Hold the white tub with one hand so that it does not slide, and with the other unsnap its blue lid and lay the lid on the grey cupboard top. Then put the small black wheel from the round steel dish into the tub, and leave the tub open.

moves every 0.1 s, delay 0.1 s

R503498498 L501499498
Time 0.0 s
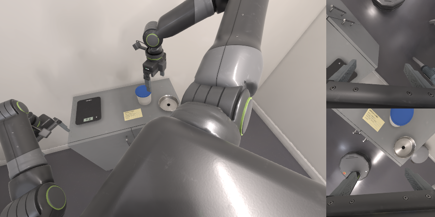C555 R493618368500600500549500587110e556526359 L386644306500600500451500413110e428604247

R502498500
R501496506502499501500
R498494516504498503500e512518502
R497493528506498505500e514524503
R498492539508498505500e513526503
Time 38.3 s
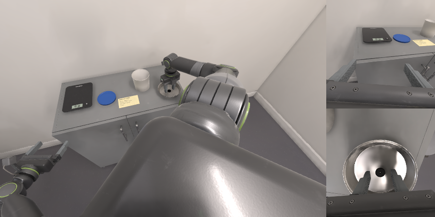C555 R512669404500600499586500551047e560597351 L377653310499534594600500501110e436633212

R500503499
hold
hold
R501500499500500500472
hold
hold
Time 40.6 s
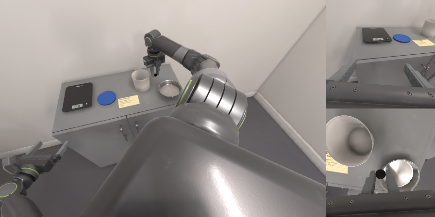C555 R485642412500600500586500551023e534595362 L377653309499534594600500501110e436633212

R456501511
R467514508
R479528505 L501499499
R491537502
R499538500
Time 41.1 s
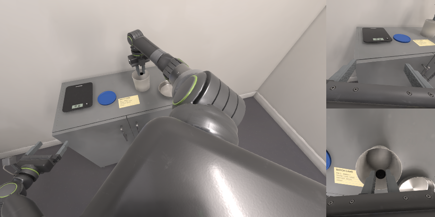C555 R467650418500600499586500551023e512599360 L378653310499534594600500501110e437633212

R502534499
R502528498
R501520498
R501513498501500500515
R500506498
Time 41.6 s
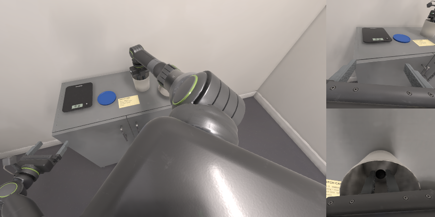C555 R467666418500600500586500551023e509603358 L378653310499534594600500501110e436633212

R501501498500500500500
hold
hold
hold
hold
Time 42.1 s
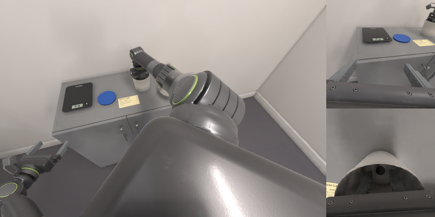C555 R467667418500600500586500552038e508603358 L378653310499534594600500501110e436633212

hold
hold
R501488499
R500475499
R500464498
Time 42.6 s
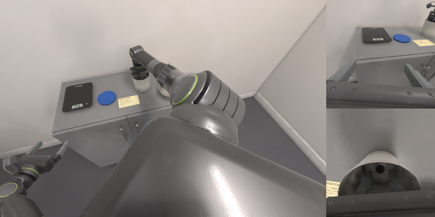C555 R466662418500600500586500551038e510602358 L378653310499534594600500501110e436633212

R501457497500500500540
R502453496500500500540
R503453494500500500540
R506457487500500500540
R509462480500500500540
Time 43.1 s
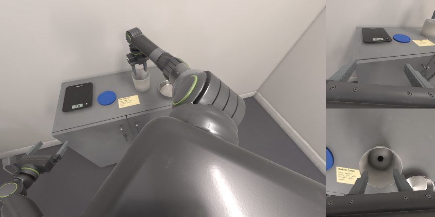C555 R468639415500600501586499552072e518596362 L378653310499534594600500501110e436633212

R508471481499500500538
R506481487
R503491493
R501497496
hold
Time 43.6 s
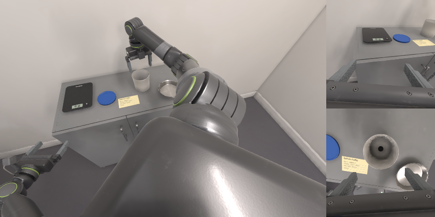C555 R470630410500600500586500552110e524593364 L378653310499534594600500501110e436633212

hold
hold
hold
hold
hold
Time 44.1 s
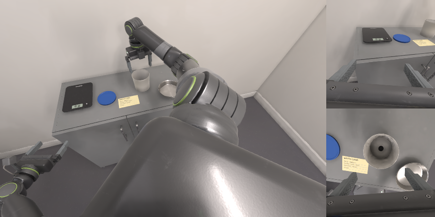C555 R470630410500600500586500552110e524593364 L378653310499534594600500501110e436633212

hold
hold
hold
hold
hold
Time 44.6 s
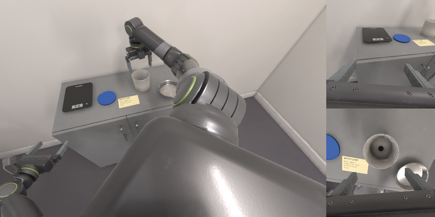C555 R470630410500600500586500552110e524593364 L378653310499534594600500501110e436633212

done
